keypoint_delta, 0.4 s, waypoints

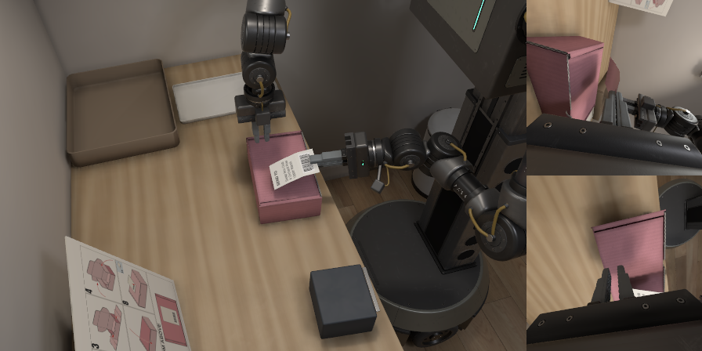R -29 822 835, 0 100 0, 99 0 17, 13. L 96 824 753, -99 17 2, -17 -99 -3, 0. Camera 1770, -2 76 65, 100 3 0

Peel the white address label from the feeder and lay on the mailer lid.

R500500500 L473511555499500501500500501
